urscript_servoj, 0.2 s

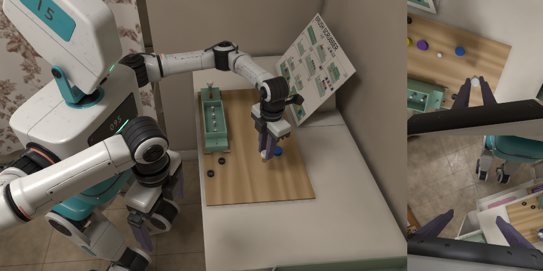R joints 142 37 -113 98 -49 96 -126, 400 -184 284, 0 0 -100, 0 100 0, 128. L joints 91 40 -77 85 -91 103 99, 525 231 118, 2 1 -100, 81 -59 2, 27. Torso joints 273. Base. Camera 641 -458 926, -30 61 -73, 91 42 -2
servoj([2.4823, 0.6535, -1.9782, 1.7046, -0.8576, 1.6837, -2.1980]) # right
rq_move(0) # right
servoj([1.5895, 0.6930, -1.3459, 1.4900, -1.5965, 1.7954, 1.7332]) # left
rq_move(202) # left
set_torso([0.273])
set_base([0.000, 0.000, 0.0000])

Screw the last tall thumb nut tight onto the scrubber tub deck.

servoj([2.4823, 0.6546, -1.9788, 1.7085, -0.8593, 1.6810, -2.1962]) # right
servoj([1.5768, 0.8515, -1.3287, 1.7665, -1.5173, 1.8081, 2.1150]) # left
rq_move(255) # left
set_torso([0.274])
